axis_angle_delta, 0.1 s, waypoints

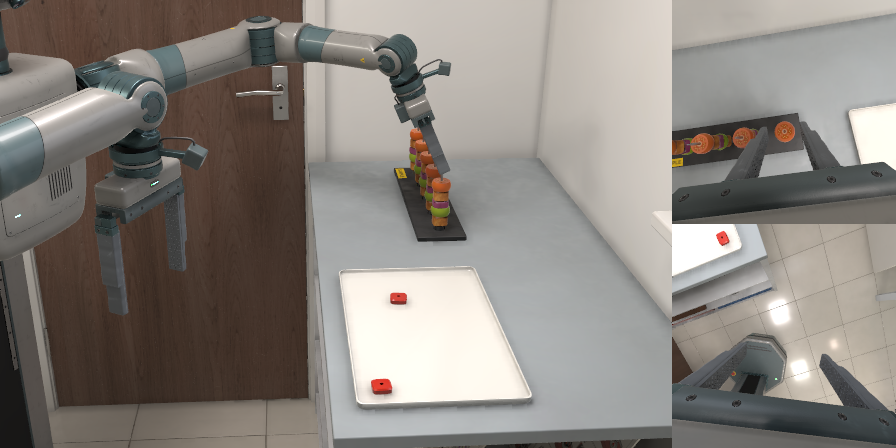R 486 -191 1075, 0 0 -100, 0 -100 0, 128. L 638 660 991, 36 18 -91, 46 -89 0, 56. Base. Camera 1161 -1058 1644, -37 83 -41, 91 41 0

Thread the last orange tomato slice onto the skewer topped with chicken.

right position: 0.0 -0.1 0.0; rotation: 0.66 -0.75 -0.10 0.1
left position: -3.0 -1.6 5.2; rotation: 0.18 -0.02 -0.98 0.3
base: 0.0 0.0 0.0
